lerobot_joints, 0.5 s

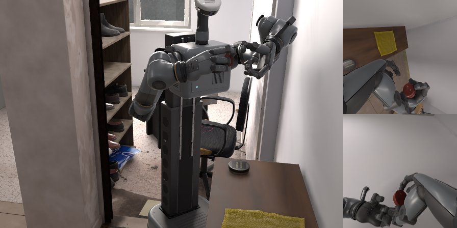R joints 39 50 19 88 109 -55 21, 651 -325 1388, 23 97 -9, 82 -14 55, 22, tips 17 20 107, 26 72 109, 6 45 63, -14 43 56. L joints 99 3 -26 44 83 -63 115, 655 -284 1385, -18 -98 7, -57 16 81, 30, tips 17 -14 109, 27 -78 109, 6 -44 75, -13 -40 66. Torso joints 689. Camera 1451 -1014 1631, -80 48 -37, 51 86 1
{"right_j1.pos": 39.3, "right_j2.pos": 49.9, "right_j3.pos": 19.1, "right_j4.pos": 87.9, "right_j5.pos": 109.3, "right_j6.pos": -54.6, "right_j7.pos": 20.9, "right_grip.pos": 23, "right_thumb_x.pos": 16.9, "right_thumb_y.pos": 20.0, "right_thumb_z.pos": 107.5, "right_index_x.pos": 26.3, "right_index_y.pos": 71.9, "right_index_z.pos": 108.8, "right_middle_x.pos": 5.6, "right_middle_y.pos": 45.0, "right_middle_z.pos": 63.3, "right_ring_x.pos": -13.6, "right_ring_y.pos": 43.1, "right_ring_z.pos": 56.4, "left_j1.pos": 98.9, "left_j2.pos": 3.3, "left_j3.pos": -25.7, "left_j4.pos": 43.9, "left_j5.pos": 82.7, "left_j6.pos": -63.2, "left_j7.pos": 115.4, "left_grip.pos": 31, "left_thumb_x.pos": 17.2, "left_thumb_y.pos": -14.1, "left_thumb_z.pos": 108.5, "left_index_x.pos": 26.8, "left_index_y.pos": -77.9, "left_index_z.pos": 109.2, "left_middle_x.pos": 5.6, "left_middle_y.pos": -43.7, "left_middle_z.pos": 74.7, "left_ring_x.pos": -13.1, "left_ring_y.pos": -40.2, "left_ring_z.pos": 66.4, "t1.pos": 688.7}

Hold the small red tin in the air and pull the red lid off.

{"right_j1.pos": 48.4, "right_j2.pos": 61.8, "right_j3.pos": 9.8, "right_j4.pos": 82.9, "right_j5.pos": 104.3, "right_j6.pos": -64.2, "right_j7.pos": 21.8, "right_grip.pos": 7, "right_thumb_x.pos": 21.1, "right_thumb_y.pos": 39.6, "right_thumb_z.pos": 101.6, "right_index_x.pos": 24.3, "right_index_y.pos": 52.3, "right_index_z.pos": 99.4, "right_middle_x.pos": 5.6, "right_middle_y.pos": 44.9, "right_middle_z.pos": 63.2, "right_ring_x.pos": -13.5, "right_ring_y.pos": 43.2, "right_ring_z.pos": 56.4, "left_j1.pos": 89.6, "left_j2.pos": -0.9, "left_j3.pos": -18.3, "left_j4.pos": 47.4, "left_j5.pos": 89.5, "left_j6.pos": -51.8, "left_j7.pos": 109.6, "left_grip.pos": 32, "left_thumb_x.pos": 17.2, "left_thumb_y.pos": -14.5, "left_thumb_z.pos": 108.9, "left_index_x.pos": 26.8, "left_index_y.pos": -77.9, "left_index_z.pos": 109.2, "left_middle_x.pos": 5.6, "left_middle_y.pos": -43.7, "left_middle_z.pos": 74.8, "left_ring_x.pos": -13.6, "left_ring_y.pos": -40.2, "left_ring_z.pos": 66.5, "t1.pos": 688.3}
